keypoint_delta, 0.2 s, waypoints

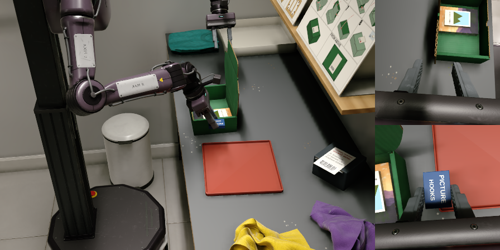R 53 965 1395, 46 89 1, 2 0 -100, 39. L 105 868 1770, 7 78 -63, -99 0 -10, 44. Base. Camera 1870, -2 57 82, 100 4 0

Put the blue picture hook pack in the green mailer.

R495501546498499499501499508 L500500500501500500501500500 B500500500
